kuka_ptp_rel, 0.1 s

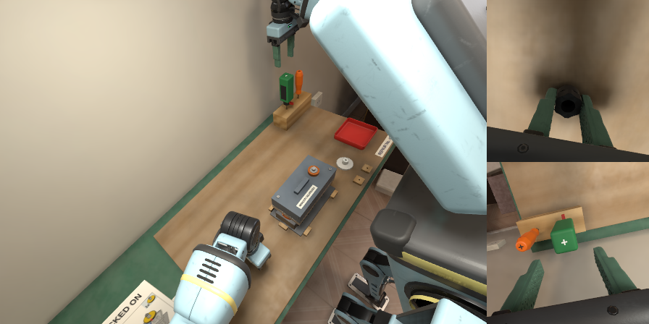R joints 134 22 -95 38 -81 105 -163, 655 -294 307, 0 0 -100, 0 100 0, 64. L joints 113 57 -104 126 79 -78 -20, 392 246 38, 0 1 -100, 100 0 0, 29. Torso joints 420. Base. Camera 209 320 706, 51 -37 -78, -74 -65 -17

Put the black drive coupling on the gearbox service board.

R: PTP_REL {A1 -0.01, A2 -0.03, A3 0.00, A4 -0.08, A5 -0.01, A6 0.00, A7 -0.05}
L: PTP_REL {A1 -0.50, A2 -0.14, A3 -0.19, A4 -0.26, A5 -0.54, A6 0.36, A7 0.02}
L: GRIP(0.0)
